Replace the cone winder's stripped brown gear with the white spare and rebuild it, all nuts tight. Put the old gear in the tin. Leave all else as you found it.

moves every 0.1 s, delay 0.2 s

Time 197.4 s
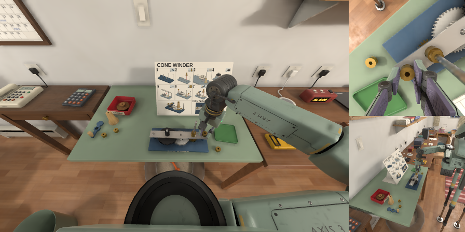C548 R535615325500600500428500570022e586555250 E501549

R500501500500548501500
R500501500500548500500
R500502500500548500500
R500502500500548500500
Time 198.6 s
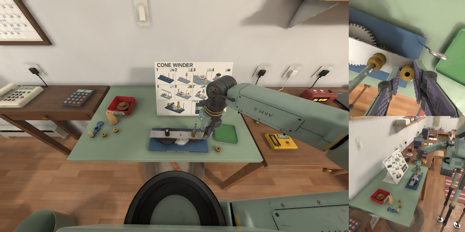C548 R535616325500600500598500522022e581541248 E501549

R500501500500547500500e500500500
R500501500500548500500e500500501
R500502500500548500500e500500500
R500501500500548500500e500500501
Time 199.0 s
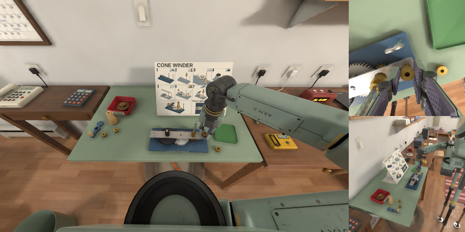C548 R535616325500600500588500453022e582542249 E501549

R500501500500549500500e500501501
R500501500500548500500e501502500
R500501500500548500500e501502500
R500501500500547500500e499498500
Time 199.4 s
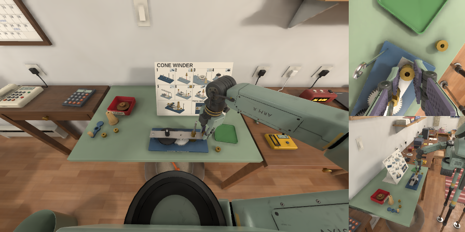C548 R535616325500600500535500406022e582542249 E501549

R500501500500547501500e499497498
R500501500500547501500e500501499
R500501500500534500500e501503500
R500501500500514500500
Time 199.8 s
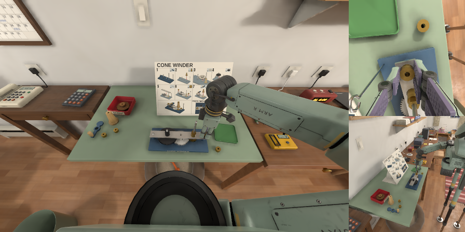C548 R535616325500600500465500406022e581541248 E501549

hold
hold
R500501500500499500511e503506501
R500501500500495500500e507516502
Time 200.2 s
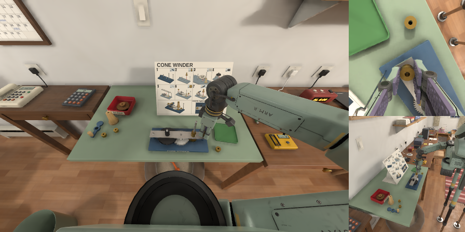C548 R535616325500600500446500416022e581541248 E501549

R500501500500476500500e510526503
R500500500500457500500
R500500500500447500500
R500500500500442500500
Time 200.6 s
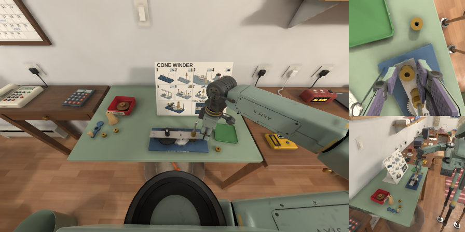C548 R535616325500600500467500406033e584548249 E501549

R500500500500441500500e503514504
R500500500500442499500
R500500500500442499500
R500500500500441500500
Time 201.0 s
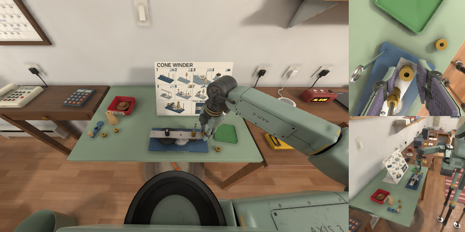C548 R535616325500600500550500413033e586556250 E501549

R500500500500441500500
R500500500500441500500
R499500500500441500500
R500500500500441500500
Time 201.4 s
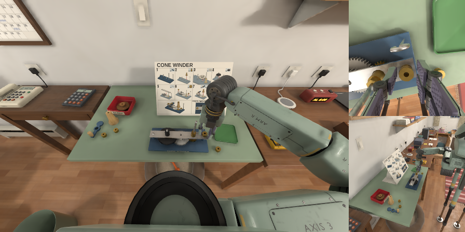C548 R535616325500600500598500483033e588563252 E501549

R500500500500442500500e501509502
R500500500500440500500e499495500
R500500500500441500500e499492499
R500500500500442499500
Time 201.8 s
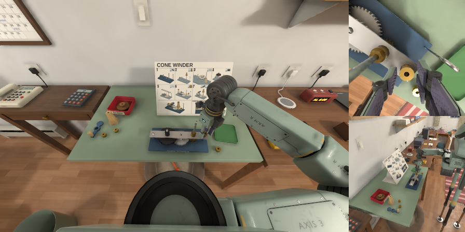C548 R535616325500600500576500565033e588569253 E501549

R500501500500440500500e500502501
R500500500500441500500e500497498
R501499500500442500500
R500500500500441500500e500500500
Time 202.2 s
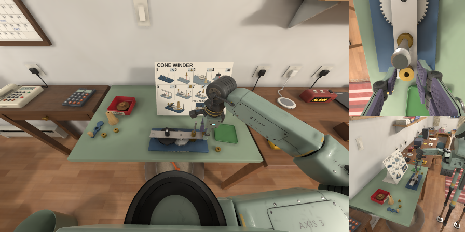C549 R535616325500600500498500600033e588568253 E501549

R500500500500441500500e500495498
R500500499500441500500
R500500500500442500500e500498499
R500500501500442500500e499495501
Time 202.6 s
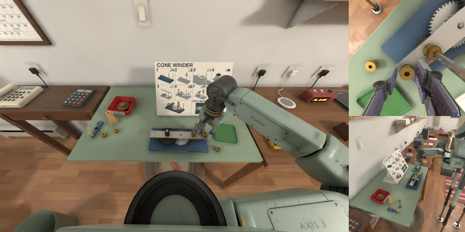C548 R535616325500600500421500562033e588567253 E501549

R500499500500442499500
R500500500500443500483
R500501500500460500500
hold
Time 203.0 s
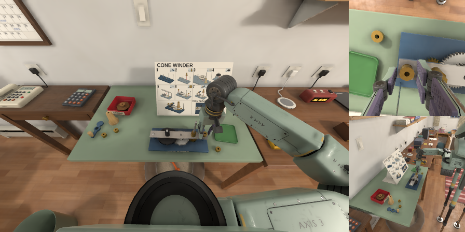C548 R535616325500600500402500480033e588568253 E501549

hold
hold
R499500500500525500500
R499500500500549500493
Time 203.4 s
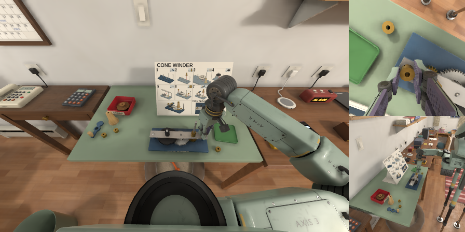C548 R535616325500600500410500457023e589572254 E501549

R499500500500558500504
R500500500500559500500
R500500500500559500500
R500500500500559500500e496477495
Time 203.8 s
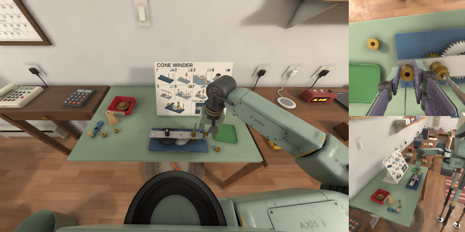C548 R535616325500600500403500523022e588567253 E501549

R500500500500558500500
R500500501500558500500
R500500501500558500500
R500500501500559500500
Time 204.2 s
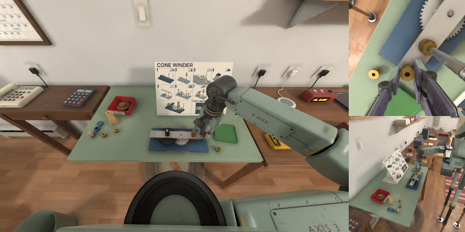C548 R535616325500600500456500590022e587558251 E501549

R500500501500558500500
R500500501500559499500e496487500
R500500501500559499500e499496500
R501500500500558500500e499497499
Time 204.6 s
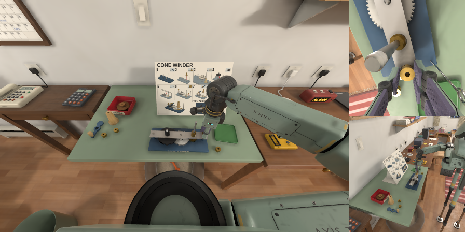C548 R535616325500600500541500591022e585549249 E501549

R501500500500559500500e500500499
R501500500500559500500e500500500
R501500500500558500500e501503500
R501500500500558499500e499496500
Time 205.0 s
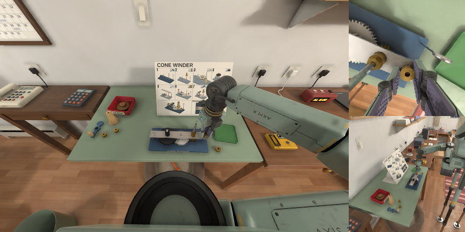C548 R535616325500600500596500526022e584548249 E501549

R501500500500559500500e500502500
R501500500500558500500e499499500
R501500499500558500500e500503501
R501500499500559500500e499499500
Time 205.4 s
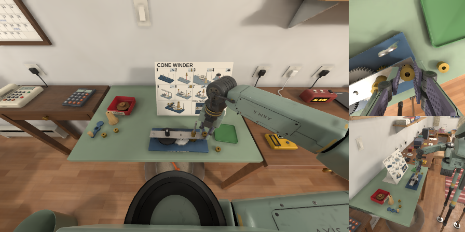C548 R535616325499600500582501443022e584548249 E501549

R500500499499560500500e500501502
R500500499499558500500e500499501
R500500499499559500500
R500500499500555500511
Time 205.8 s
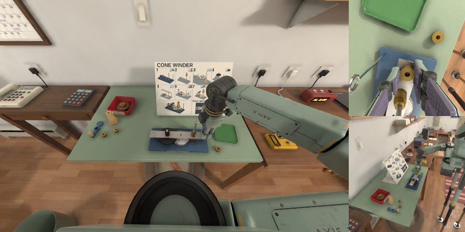C548 R535616325500600500509500400022e584548249 E501549

R500500499500535500500
R500500499499509500500
R500500500499477500500e505513503
R500500501500453500500
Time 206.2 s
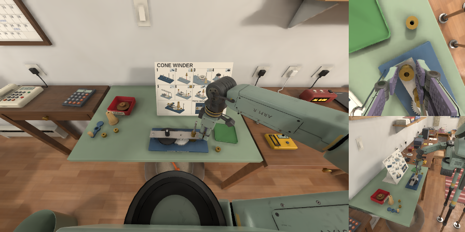C548 R535616325500600500449500414033e582542248 E501549

R500500501500443500500
R500500500500440500500
R500500500500441500500
R500500500500442500500
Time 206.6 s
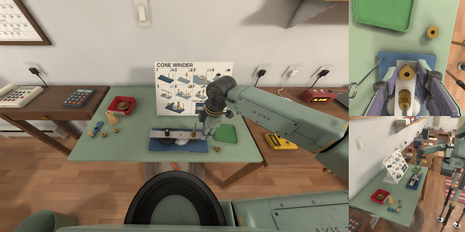C548 R535616325500600500515500401033e584549249 E501549

R500500500500442500500e505523505
R500500500500442500500
R500500500500442500500
R500500500500442500500
